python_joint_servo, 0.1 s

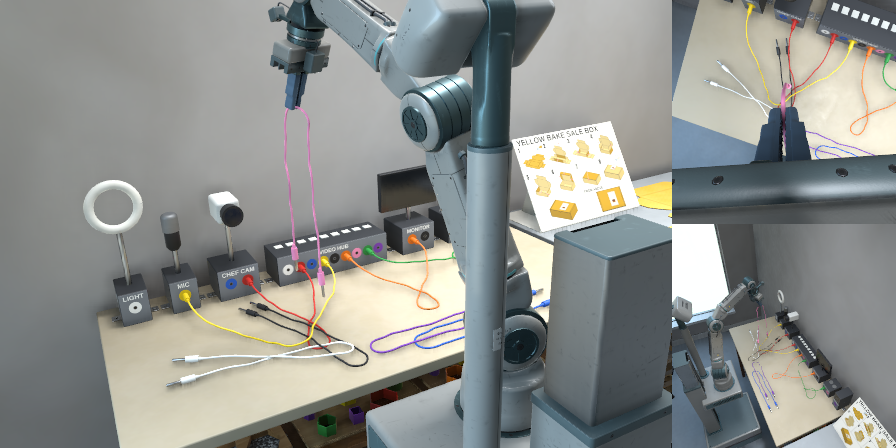R joints -74 13 -68 56 18 98 -11, 474 193 524, 31 14 -94, 42 -91 0, 3. Torso joints 420. Base. Camera -633 593 703, 86 -37 -35, -41 -91 -6
arm.servo_j([-1.286, 0.235, -1.195, 0.978, 0.323, 1.719, -0.185])
arm.gripper.move(0.003)
torso.move(0.420)
base.move(0.000, 0.000, 0.000)

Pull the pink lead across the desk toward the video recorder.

arm.gripper.move(0.000)
